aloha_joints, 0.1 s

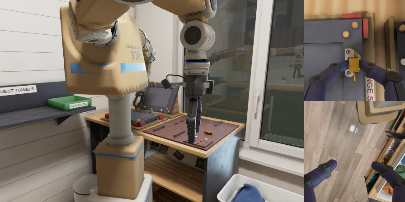R joints 103 54 -103 122 -84 5 77, 323 -330 1132, 0 0 -100, 17 99 0, 61, tips 0 -39 146, 0 38 147. L joints 8 84 -121 52 3 24 -23, -131 774 947, -33 15 -93, 48 88 -3, 11, tips 0 14 145, 0 -13 145. Torso joints 706. Base. Camera 308 -832 1310, -18 96 -19, 98 19 0
[0.142, 1.470, -2.114, 0.906, 0.059, 0.421, -0.397, 0.09, 0.000, 0.014, 0.145, 0.000, -0.013, 0.145, 1.800, 0.937, -1.801, 2.125, -1.462, 0.090, 1.348, 0.48, 0.000, -0.039, 0.146, 0.000, 0.038, 0.147, 0.706, 0.000, 0.000, 0.000]

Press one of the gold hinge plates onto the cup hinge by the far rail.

[0.169, 1.503, -2.108, 0.948, 0.030, 0.411, -0.433, 0.00, 0.000, -0.004, 0.137, 0.000, 0.014, 0.132, 1.800, 0.936, -1.801, 2.120, -1.462, 0.091, 1.343, 0.48, 0.000, -0.039, 0.146, 0.000, 0.039, 0.147, 0.706, 0.000, 0.000, 0.000]
